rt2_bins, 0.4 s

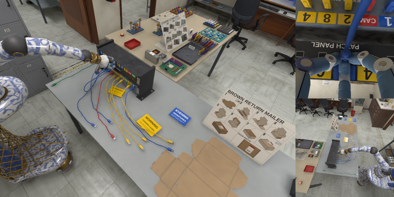R 759 -245 188, 77 -3 -64, 31 89 33, 3, tips 0 -13 146, 12 8 146, -2 1 144. Base. Camera 199 -1026 944, 51 39 -77, 68 -73 8

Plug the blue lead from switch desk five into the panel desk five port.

0 122 128 128 128 128 128 241 128 116 133 142 137 136 117 134 136 128 128 128
